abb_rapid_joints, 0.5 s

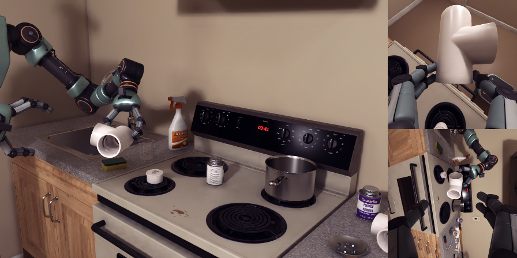R joints 60 -3 40 68 -105 -76, 630 1 341, -22 90 -38, 5 40 92, 92, tips 0 -55 145, 12 54 147, -12 54 147. L joints 21 36 101 -116 90 -131, 575 297 258, 40 -48 -78, -81 -58 -6, 63, tips 0 44 145, 12 -36 146, -12 -36 146. Torso joints 900. Camera 1486 -382 584, -65 72 -26, 74 67 1
T_ROB_R: MoveAbsJ [60.3,-2.7,40.4,68.3,-105.0,-76.4], vmax, fine, tool0;
T_ROB_R: g_MoveTo 92.1;
T_ROB_R: Set_thumb [0.0,-55.0,145.2];
T_ROB_R: Set_index [11.5,54.1,146.6];
T_ROB_R: Set_middle [-11.5,54.1,146.6];
T_ROB_L: MoveAbsJ [21.2,36.1,101.4,-116.0,89.6,-131.3], vmax, fine, tool0;
T_ROB_L: g_MoveTo 63.3;
T_ROB_L: Set_thumb [0.0,44.5,145.3];
T_ROB_L: Set_index [11.5,-35.7,146.4];
T_ROB_L: Set_middle [-11.5,-36.2,145.8];
Set_torso [899.9];

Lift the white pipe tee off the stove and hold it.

T_ROB_R: MoveAbsJ [59.5,-2.2,40.7,69.8,-104.6,-76.8], vmax, fine, tool0;
T_ROB_R: g_MoveTo 91.9;
T_ROB_R: Set_thumb [0.0,-55.6,145.5];
T_ROB_R: Set_index [11.5,53.8,146.2];
T_ROB_R: Set_middle [-11.5,53.8,146.2];
T_ROB_L: MoveAbsJ [28.0,18.2,96.7,-119.4,92.6,-146.9], vmax, fine, tool0;
T_ROB_L: g_MoveTo 48.7;
T_ROB_L: Set_thumb [0.0,8.9,136.4];
T_ROB_L: Set_index [11.5,-5.3,137.5];
T_ROB_L: Set_middle [-11.5,-8.8,139.0];
